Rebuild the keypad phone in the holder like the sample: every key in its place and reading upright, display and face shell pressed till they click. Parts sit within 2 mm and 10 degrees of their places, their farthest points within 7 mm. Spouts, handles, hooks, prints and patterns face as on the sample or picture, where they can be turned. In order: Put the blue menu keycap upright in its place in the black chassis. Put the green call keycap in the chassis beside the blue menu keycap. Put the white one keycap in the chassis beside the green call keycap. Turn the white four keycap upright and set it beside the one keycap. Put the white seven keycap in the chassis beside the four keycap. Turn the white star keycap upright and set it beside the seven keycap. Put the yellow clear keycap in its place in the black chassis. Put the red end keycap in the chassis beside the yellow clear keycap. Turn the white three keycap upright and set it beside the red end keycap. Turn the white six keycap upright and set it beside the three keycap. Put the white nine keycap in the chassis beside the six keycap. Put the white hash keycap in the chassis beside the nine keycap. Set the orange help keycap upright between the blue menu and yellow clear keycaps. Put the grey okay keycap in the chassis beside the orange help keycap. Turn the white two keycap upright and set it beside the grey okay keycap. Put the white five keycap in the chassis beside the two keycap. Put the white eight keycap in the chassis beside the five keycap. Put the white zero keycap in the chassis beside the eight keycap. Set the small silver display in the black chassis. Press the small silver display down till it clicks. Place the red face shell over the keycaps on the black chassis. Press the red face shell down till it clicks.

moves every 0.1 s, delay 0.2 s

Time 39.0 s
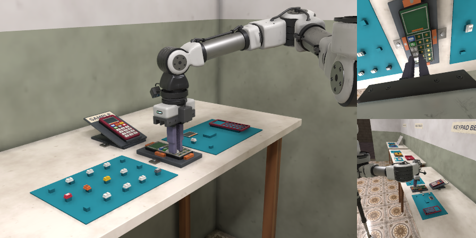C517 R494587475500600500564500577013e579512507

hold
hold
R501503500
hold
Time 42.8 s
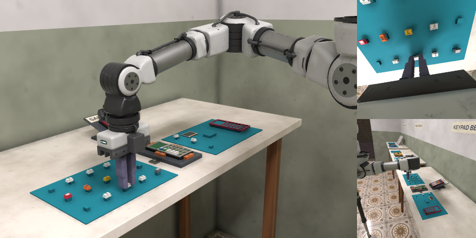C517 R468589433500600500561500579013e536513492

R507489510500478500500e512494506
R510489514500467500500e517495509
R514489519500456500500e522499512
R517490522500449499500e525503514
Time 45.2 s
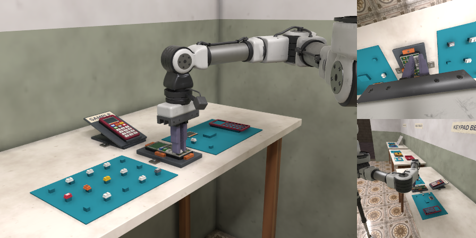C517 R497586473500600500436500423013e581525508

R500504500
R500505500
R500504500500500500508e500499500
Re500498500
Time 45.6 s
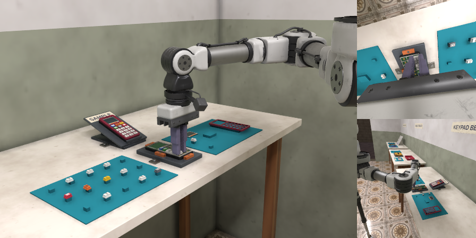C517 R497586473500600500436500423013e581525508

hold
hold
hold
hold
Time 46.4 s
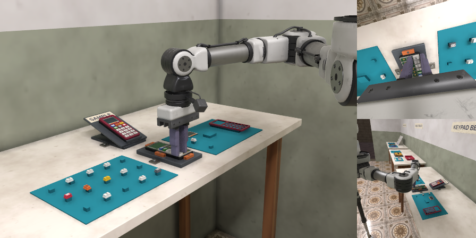C517 R497586473500600500436500423021e581524508

R479485485
R468487477e459492494
R458491470e448491490
R451495465e441493485
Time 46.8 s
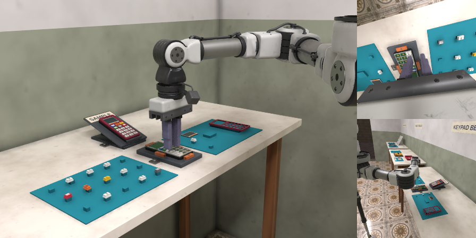C517 R489580467500600500436500423021e571522507

R448501462
R448506463501501500500
R454510467e449504476
R462513472
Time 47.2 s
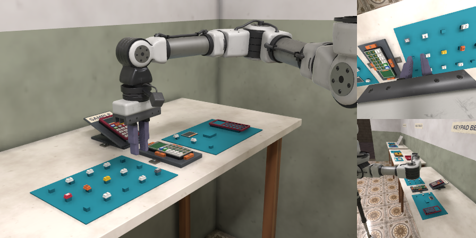C517 R468580451501600500436500423021e546521499

R474516481
R483518488
R492515495
R498511498
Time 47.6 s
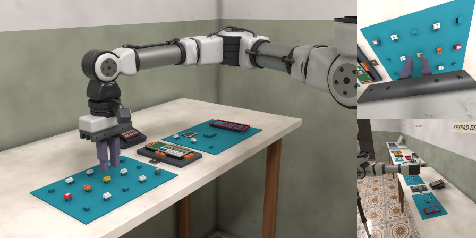C517 R456586442501600500435501424021e533524492

R500507501500500501500
R500505501
hold
hold
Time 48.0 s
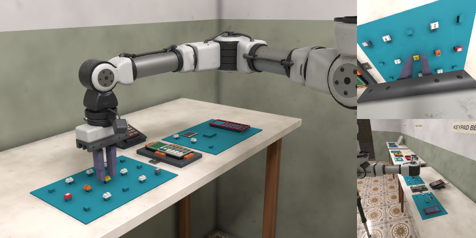C517 R456590442500600500435500424021e532526492

hold
hold
R500499500500500500490
hold
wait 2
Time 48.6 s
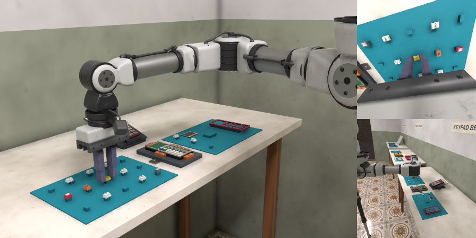C517 R456590442500600500435500424021e532526492

hold
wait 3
R500497500
R501493501
R503488504
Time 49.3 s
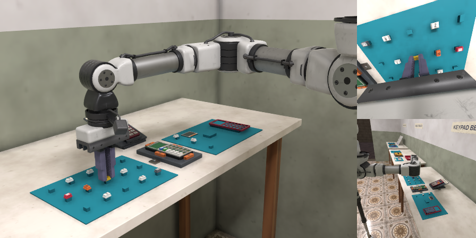C517 R456589442500600500435500424013e532526492

R507485510e510488506
R514484519
R521484528
R528486537
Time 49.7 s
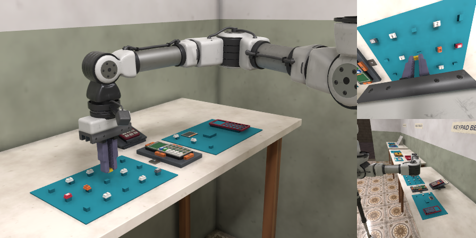C517 R459584446500600500435500424013e536523494

R533489543e544495521
R535492546e549494520
R535495547e547496516
R535500547e549501514
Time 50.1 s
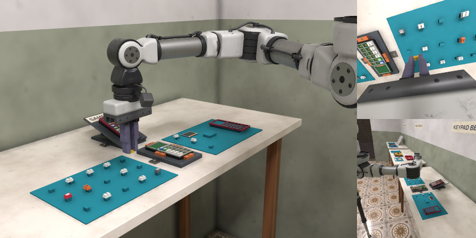C517 R471579463499600500435500424013e554520503

R535503546500499499500e547504511
R531506540e539503507
R525509533e533506505
R517513523e523506503
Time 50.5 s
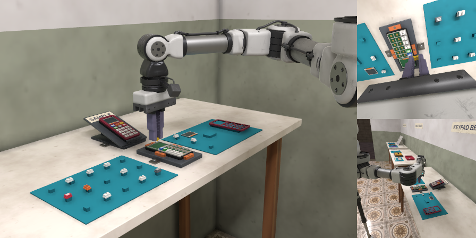C517 R485579482500600500436500423013e573521507

R511514515
R505511507
R502508502
R500504500
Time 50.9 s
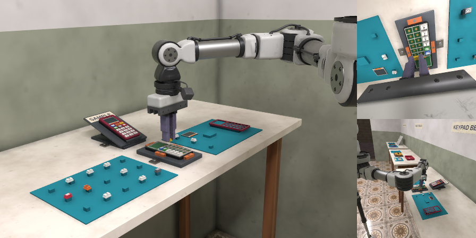C517 R490584489500600500436500423013e580524508

hold
hold
hold
R500502499
R500504499
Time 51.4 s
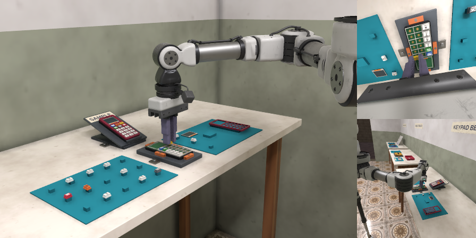C517 R490585489500600500436501423013e580525508

R500505500499500500500
R500504500499500500508
hold
hold
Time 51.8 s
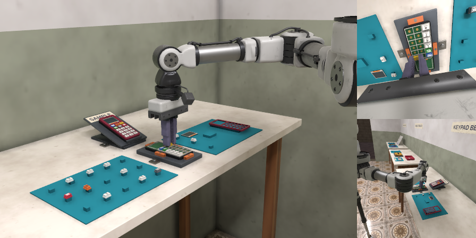C517 R490587489500600500436500423013e580525508

hold
hold
hold
hold
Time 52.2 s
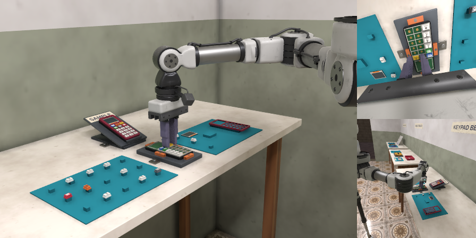C517 R490587489500600500436500423021e580526508

hold
R500497500
R499493499
R496488496
R492486491
R485486481e482491498
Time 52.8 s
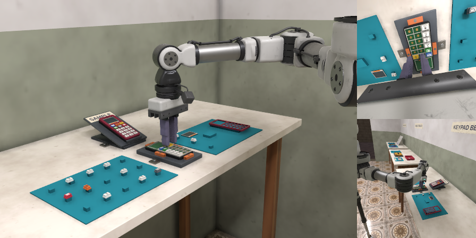C517 R490585489500600500436500423021e580525508

R479487472e472490496
R471488462e461490493
R466490457e454494490
R463493453e451496487
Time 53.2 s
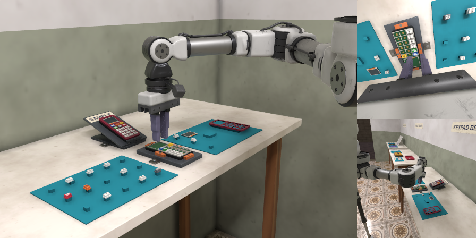C517 R482579477500600500436500423021e568521506

R463495453e451497484
R463498453e450498480
R464500453500501501500e453499478
R464503453e454500475
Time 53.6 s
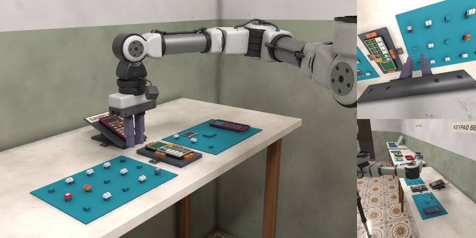C517 R467577458501600500436500423021e548519500

R463505453e453504471
R463508453e453505467
R464511454e458505466
R468512459
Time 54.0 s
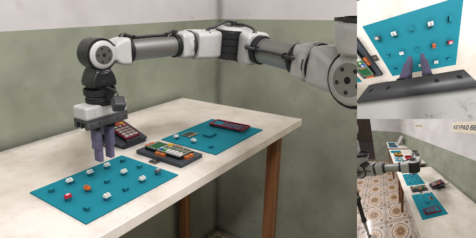C517 R452579438500600500435500424021e528520488

R474513466
R481515476
R488515486
R495513494
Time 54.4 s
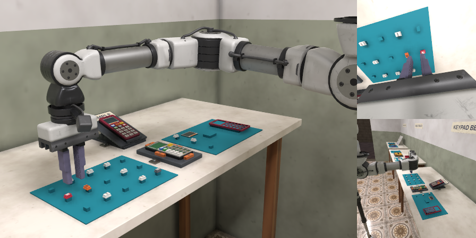C517 R441584423501600499435500424021e516524476

R499510498
R500507500
R500505500
hold
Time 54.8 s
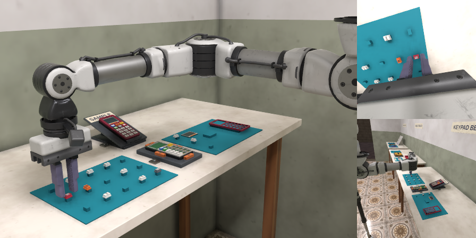C517 R439589422500600499435500424021e514527474

hold
hold
R500501500
R500501500500500500490
hold
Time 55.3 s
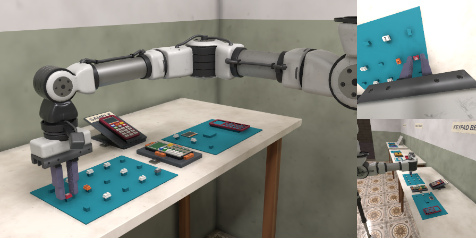C517 R439590422500600499435500424021e514527474

hold
hold
hold
hold
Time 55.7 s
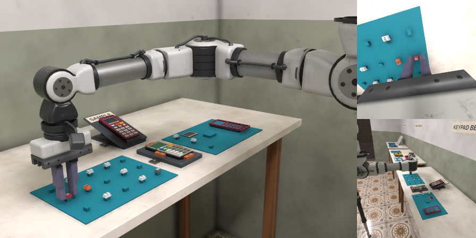C517 R439590422500600499435500424013e514527474

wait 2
R500497500
R501493501e500492500
R503488505
R508485510
R516484518
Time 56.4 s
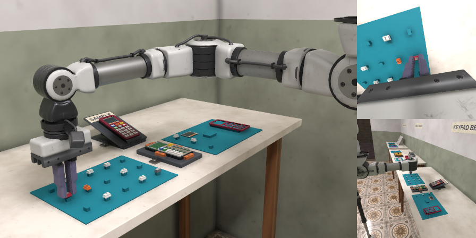C517 R440588422500600500435500424013e515525475

R523485527
R530486537e533489531
R536487543
R539489546
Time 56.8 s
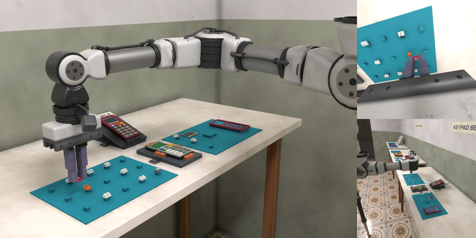C517 R445582429500600500435499424013e521523481

R539492546e547497531
R538494546e548494527
R538496545
R538499546501499499500
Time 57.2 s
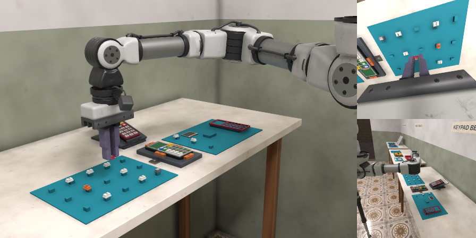C517 R462577450499600499435499424013e544519498

R538503546e551502518
R538505546e550501514
R538507544e549504511
R534509539e545505508
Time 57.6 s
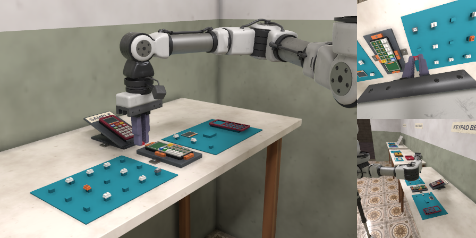C517 R478577469499600500436500423013e565520506

R527511533
R519513523
R512514515500500500500
R505512506
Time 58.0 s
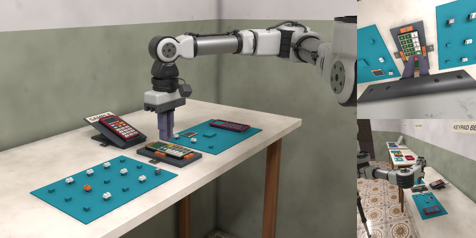C517 R490580483500600500436500423013e578522508

R501508502
hold
R500501500
hold
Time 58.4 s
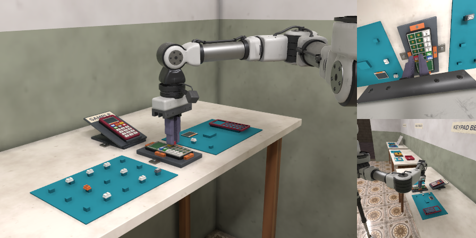C517 R493585487500600500436500423013e582525508

hold
R500502500
R500504500
R500505499
R500504499500500500508
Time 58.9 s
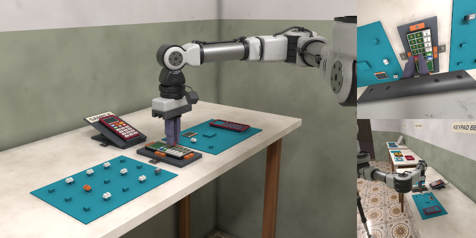C517 R493586487500600500436500423013e582525508

hold
hold
hold
hold
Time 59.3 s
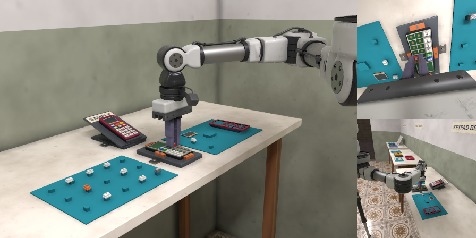C517 R493587487500600501436500423021e582526508

hold
R500497501
R499493500
R495488497
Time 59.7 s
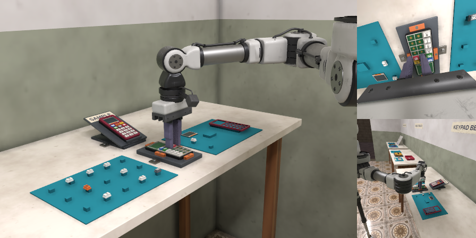C517 R493587487500600500436500423021e582526508

R490485492500501500500e489490499
R480485485e478490498
R471486477e466492496
R461488469e455493493
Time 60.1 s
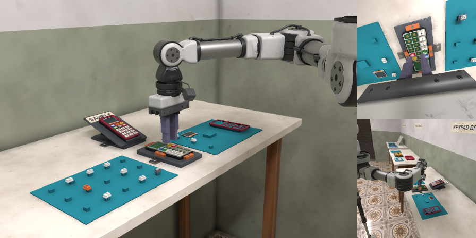C517 R489582484500600500435500424021e577523508

R455491465500501500500e446493488
R452494463e443497484
R451497462500501500500e444497480
R451501462500501501500e446500477
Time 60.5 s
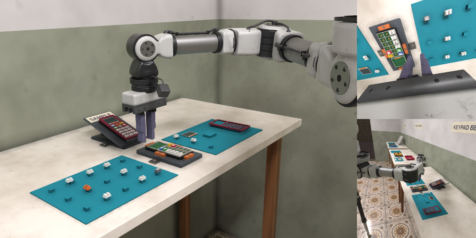C517 R474578472500600500435500424021e562520505

R451504462500501501500e447501473
R451506462500501501500
R452509463500501501500
R458512467
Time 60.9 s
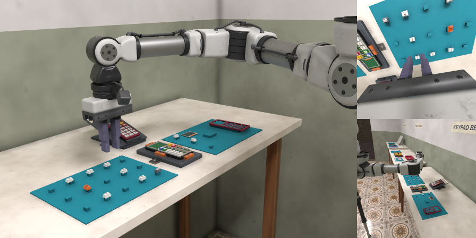C517 R454578456500600500434500425021e539520496

R465515473501501500500e467508471
R475516482e477506478
R484516488500501501500e486506486
R493514495
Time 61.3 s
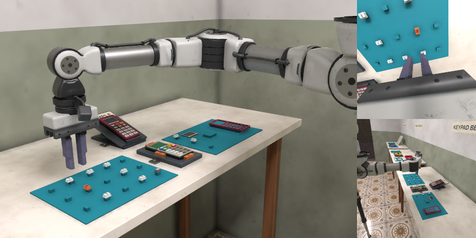C517 R437584442501600500433501426021e519524480

R498510499
R500506501
R500505500
R500503500
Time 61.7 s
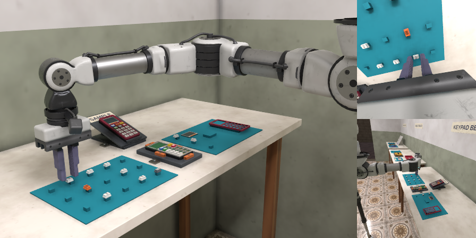C517 R435589440500600500432500426021e518527479

hold
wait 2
R500500501500500500490
hold
R500500500
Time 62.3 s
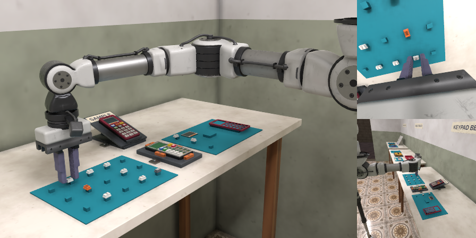C517 R435590440500600500432500426021e518527479

hold
hold
hold
R500497500
R500493501
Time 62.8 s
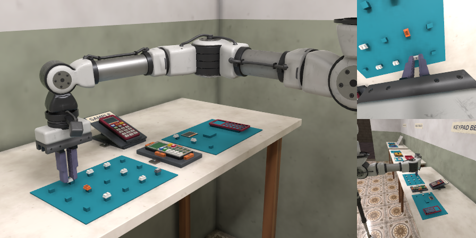C517 R435590440500600500432500426013e518527479

R503489503500505500500
R508487506500511500500
R516486511500522500500e514491514
R523487516500533500500e520490519
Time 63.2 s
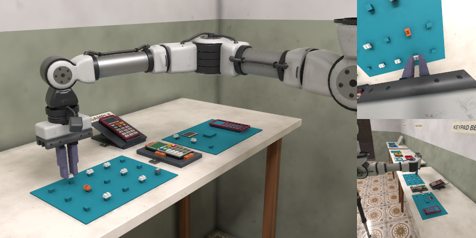C517 R436586442500600500427500432013e519525480

R530488522500544500500e528488524
R535489525499551500500e533489526
R538489527499555500500e536490526
R539491527499556499500e538490524
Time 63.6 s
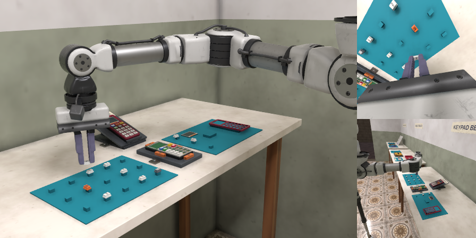C517 R448581450499600500402499482013e530521490

R538493527500556499500e540490522
R537495527500556499500e539491519
R538497527500556500500e540492517
R538499527500555500500e542491515
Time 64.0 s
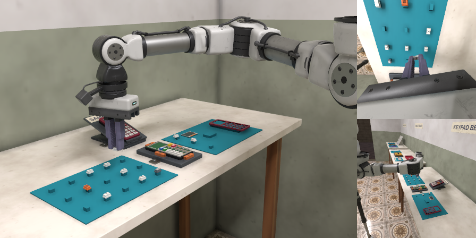C517 R463577461500600500418500558013e547517499

R538502527500555500500e543492513
R538504527499556499500e543494511
R538505527499556499500e544494509
R537506526500554500500e542494506
